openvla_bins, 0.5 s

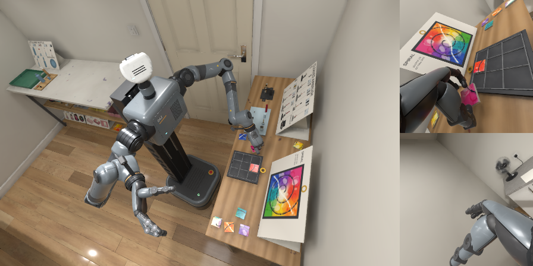R -98 220 559, 96 11 -26, -22 86 -46, 96, tips 17 -13 122, 29 106 123, 6 107 125, -18 107 121. L 342 90 1179, 38 51 77, -33 -70 63, 26, tips 17 -18 108, 26 -74 109, 6 -45 64, -13 -42 56. Base. Camera 1120, -19 -56 -81

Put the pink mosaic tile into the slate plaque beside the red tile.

128 128 128 128 128 128 255 128 128 128 128 128 128 128 128 128 128 128 128 127 157 112 140 168 183 28 128 128 128 128 128 128 128 128 128 128 128 128 128 128 128
